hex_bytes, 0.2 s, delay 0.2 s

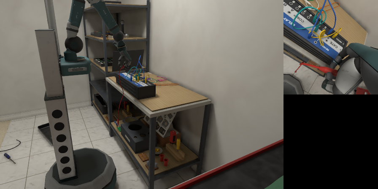R -141 307 1387, -35 93 -12, 88 37 30, 3, tips 18 34 107, 18 58 108, 7 45 63. Base. Camera 1339, 0 35 94, 100 0 0

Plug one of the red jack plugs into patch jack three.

7EC8027F3800800800FFF80080080080080080080080080080480082D
